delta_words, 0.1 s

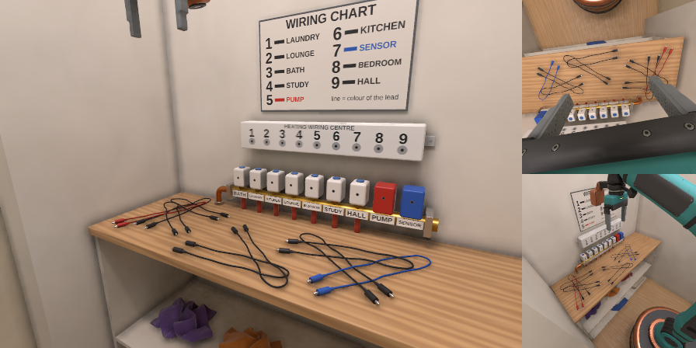R -201 -148 615, 0 100 0, -91 0 42, 110. Camera 366, -1 25 97, 100 2 0

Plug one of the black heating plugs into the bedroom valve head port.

R close 40
